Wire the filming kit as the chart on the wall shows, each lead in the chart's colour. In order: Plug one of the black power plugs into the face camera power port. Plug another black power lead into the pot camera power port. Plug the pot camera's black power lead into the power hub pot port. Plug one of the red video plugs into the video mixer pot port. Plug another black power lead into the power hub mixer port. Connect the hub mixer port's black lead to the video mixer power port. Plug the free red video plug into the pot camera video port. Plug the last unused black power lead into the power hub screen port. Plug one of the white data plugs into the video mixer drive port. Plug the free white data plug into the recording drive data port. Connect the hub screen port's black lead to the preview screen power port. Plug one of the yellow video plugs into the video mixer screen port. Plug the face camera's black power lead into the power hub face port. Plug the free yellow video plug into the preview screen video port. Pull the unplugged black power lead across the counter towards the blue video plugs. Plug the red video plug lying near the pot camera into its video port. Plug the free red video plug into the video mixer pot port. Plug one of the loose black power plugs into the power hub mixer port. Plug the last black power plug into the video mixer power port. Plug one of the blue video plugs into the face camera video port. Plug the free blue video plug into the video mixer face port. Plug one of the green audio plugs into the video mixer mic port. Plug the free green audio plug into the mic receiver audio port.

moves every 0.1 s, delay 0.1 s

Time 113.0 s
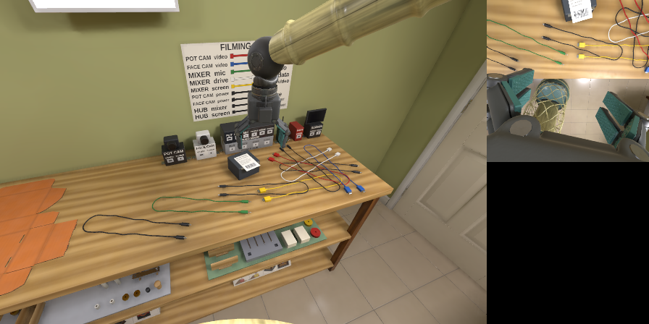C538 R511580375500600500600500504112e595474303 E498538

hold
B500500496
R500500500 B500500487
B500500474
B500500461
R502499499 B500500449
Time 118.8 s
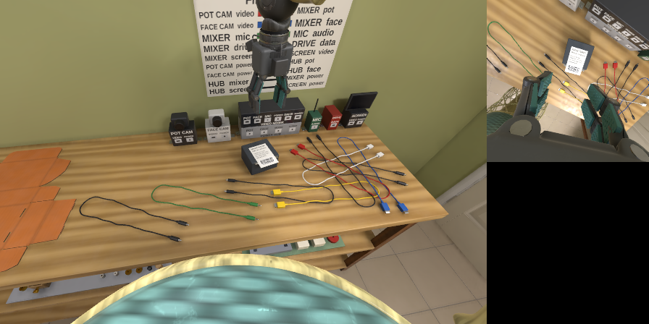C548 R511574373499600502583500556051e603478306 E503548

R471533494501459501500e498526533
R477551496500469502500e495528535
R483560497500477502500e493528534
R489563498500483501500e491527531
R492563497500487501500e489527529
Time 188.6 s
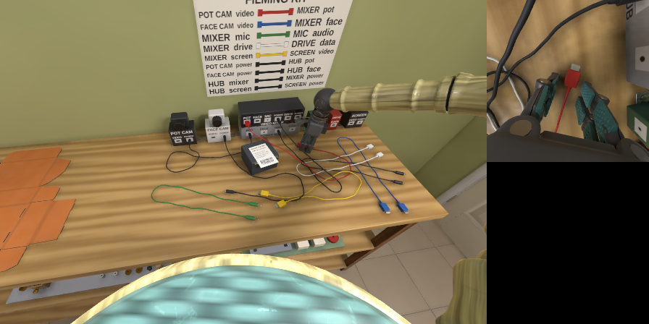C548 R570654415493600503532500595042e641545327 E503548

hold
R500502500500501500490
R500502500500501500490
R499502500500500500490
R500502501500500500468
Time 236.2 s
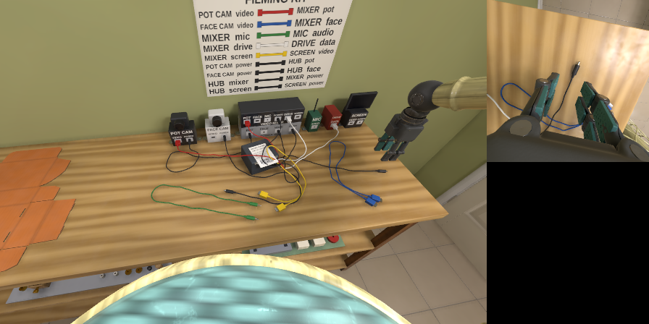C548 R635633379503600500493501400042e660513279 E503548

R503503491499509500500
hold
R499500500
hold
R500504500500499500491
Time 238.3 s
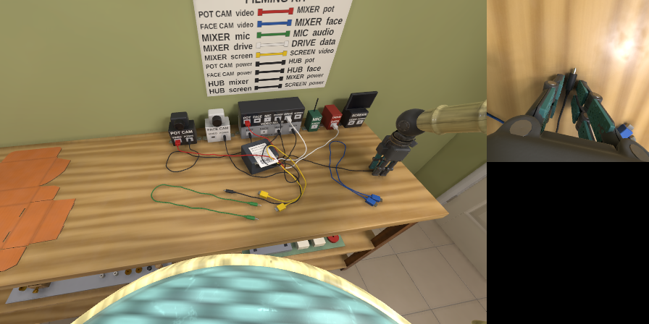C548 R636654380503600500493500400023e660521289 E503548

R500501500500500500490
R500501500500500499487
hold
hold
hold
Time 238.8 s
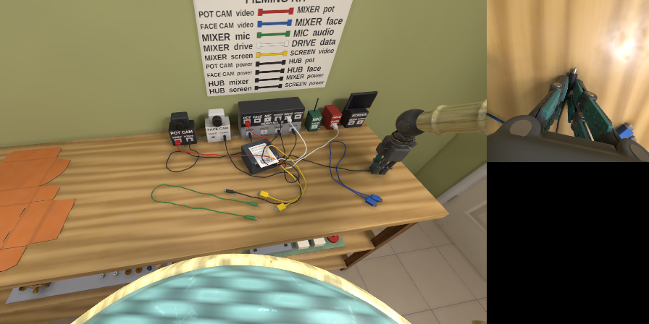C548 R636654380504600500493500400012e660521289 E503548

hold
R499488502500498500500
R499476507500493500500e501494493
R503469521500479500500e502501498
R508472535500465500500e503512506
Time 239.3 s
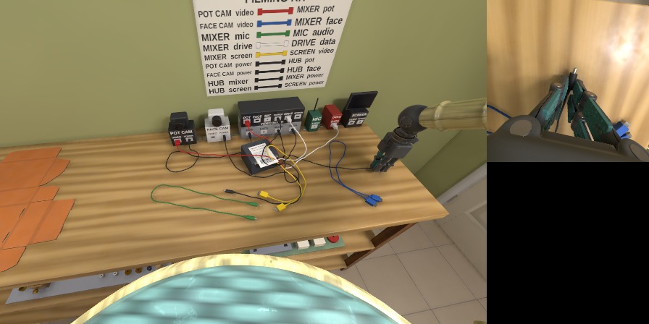C548 R636648382503600500502500400012e660520287 E503548

R511480542499459500500e503520512
R513488543500458499500e500520517
R514492542501457499500e496517521
R512495542501457500500e494518524
R511499542501457500500e492520527
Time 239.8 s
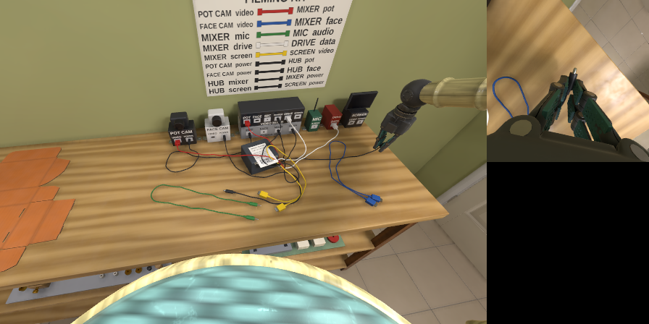C548 R643639405502600502572499430012e659531298 E503548

R513505542501457500500e490521529
R513509543501457500500e488524530
R511512540501461499500e486525531
R508515537501466499500e485526529
R505514529502477499500
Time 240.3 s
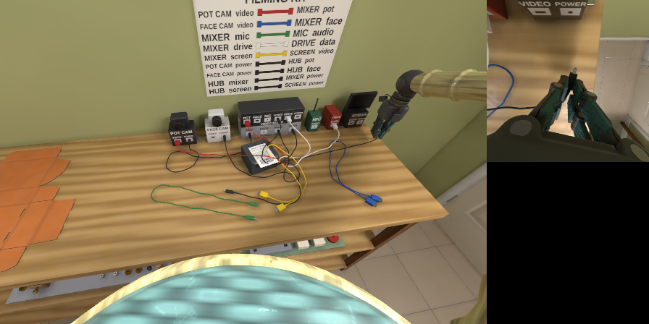C548 R649643427499600502600501500012e652544314 E503548

R501512521502489499500
R500506511501496499500
R499502504
hold
hold
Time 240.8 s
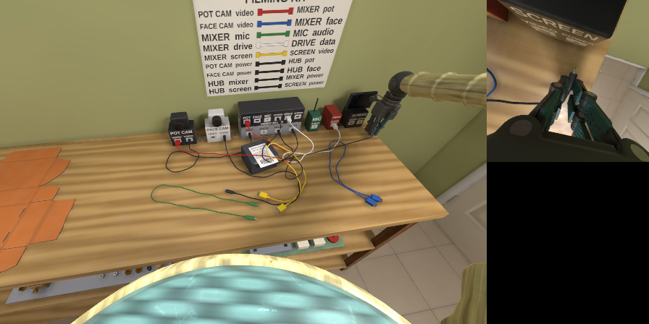C548 R650648435500600503599500516012e648548320 E503548

R497499505
R493499510
R491499511500500500500
R493499510
R496498509
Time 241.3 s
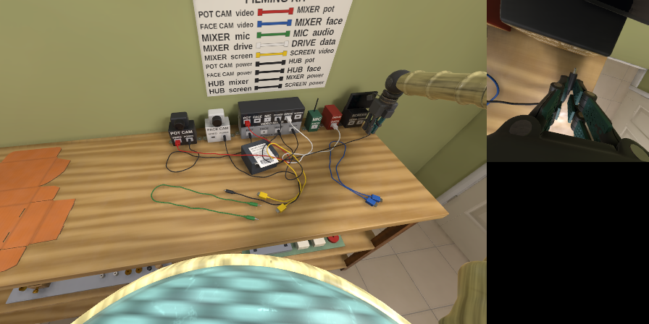C548 R647648438499600503599500516012e645549324 E503548

R498499508
R498499506
R498499504
R499499504
R499499504
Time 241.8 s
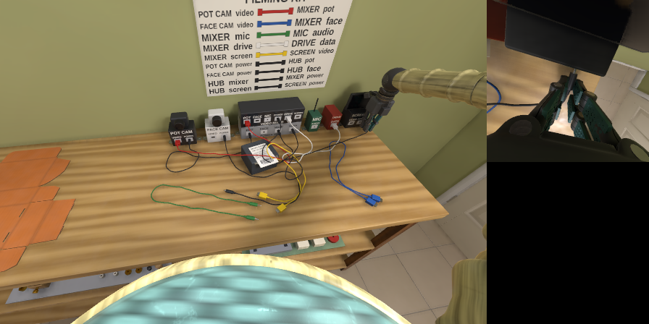C548 R646648442499600503599500516012e642550327 E503548

R499500504
R499500505
R499499506
R499498508
R499498509
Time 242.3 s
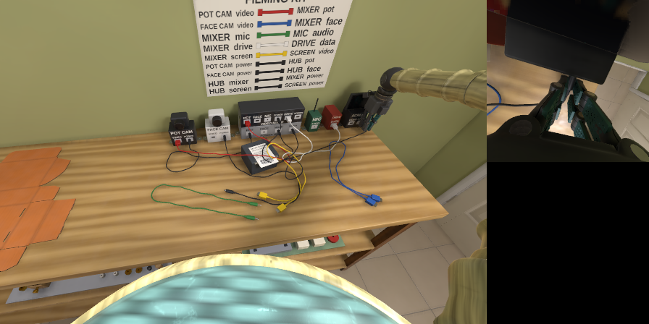C548 R646648444499600502599501517012e640551329 E503548

R499498509
hold
hold
hold
R501498502
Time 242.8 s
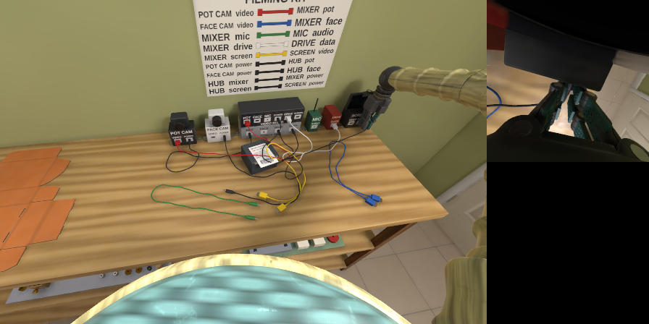C548 R646648445499600502599500516012e639552330 E503548

R501498499
R501498498
hold
hold
R500498499
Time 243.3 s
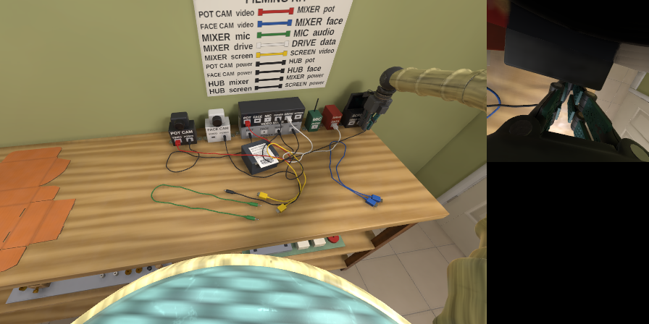C548 R646648445499600503599500516012e640551329 E503548

R499499499
hold
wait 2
R500499499500500500530
R499499499
hold
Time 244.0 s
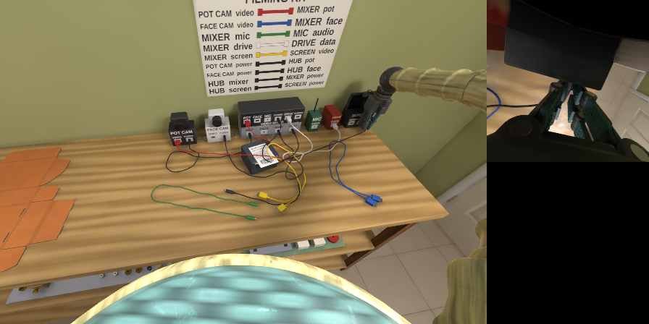C548 R646648445499600504599500516026e640551329 E503548

hold
hold
hold
R498494498500499500500
R498484490500498500500
R492477480500495500500
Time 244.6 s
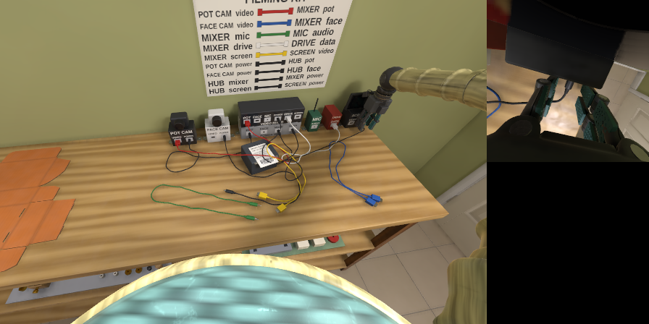C548 R645647444499600503599500517042e641548327 E503548

R477477470500488500500
R464480464500481500500e520476470
R457482461499478500500e519480471
R455484460499477500500e517484473
R454486460499476501500
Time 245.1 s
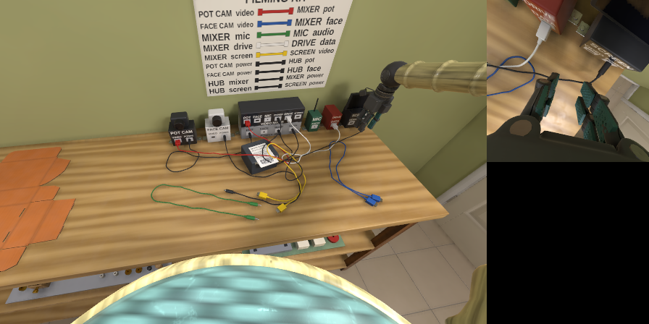C548 R630636427499600504589499545042e652536311 E503548

R454488459499476501500
R454490458499476500500
R453493459498476500500e508493484
R452495459498476501500e507497488
R453497459499476501500e506496489
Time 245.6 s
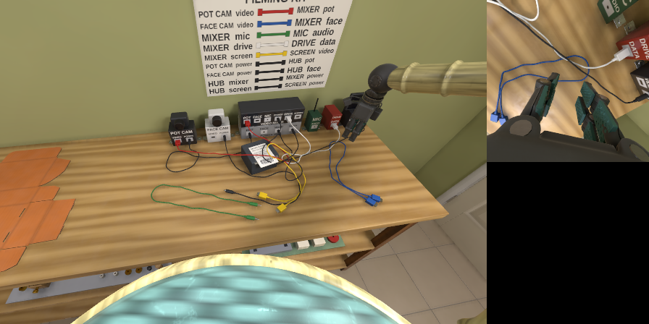C548 R605630405498600503561499579042e657530301 E503548

R453498459499476501500e503495492
R453499459499476500500e501497496
R453500459499475500500e499497499
R453501458498475501500e497496502
R453502459498476501500e495495505
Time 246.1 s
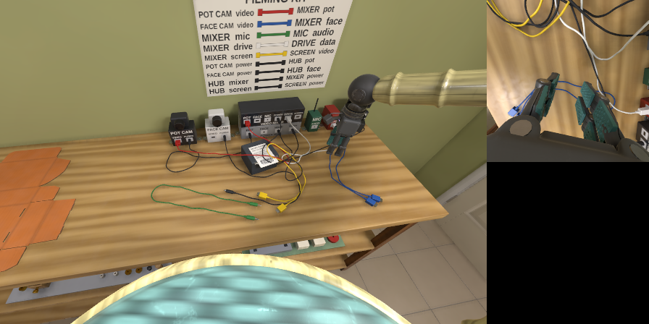C548 R580629382497600502520499598042e657527298 E503548

R453502459499476500500e492495508
R453503459499476500500e490494511
R452503459499476501500e488494514
R453504460499476501500e484493518
R455505460499477500500e481493521
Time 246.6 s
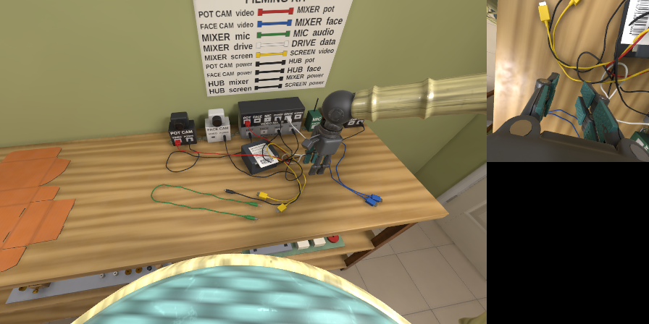C548 R555631360497600500475500597042e651523305 E503548

R459505464499479500500
R465505469499481501500
R472504476499485501500
R481503483500490501500
R490501492
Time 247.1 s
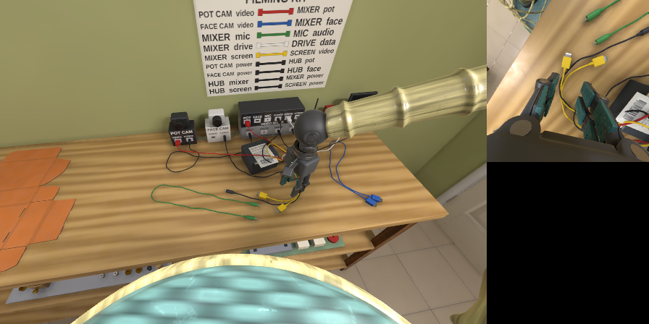C548 R537633343498600498444500583042e640520315 E503548

hold
R500500500499500500500
hold
R499500500
R500505499501500499489e499504503
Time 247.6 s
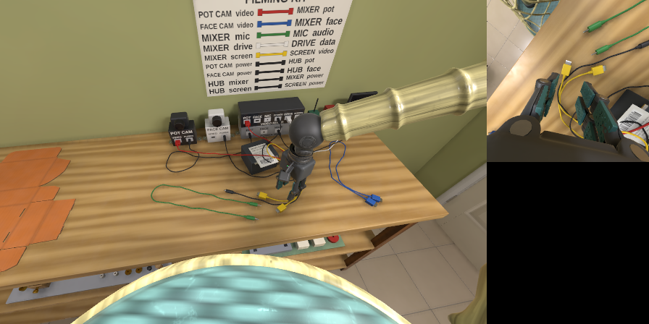C548 R535633342497600498442500581042e640520315 E503548

R502518496503499496500e491504511
R504530494505499493500e482503519
R503537495506499493500e478506524
R503536495504500494500e481511524
R502527497502500497500
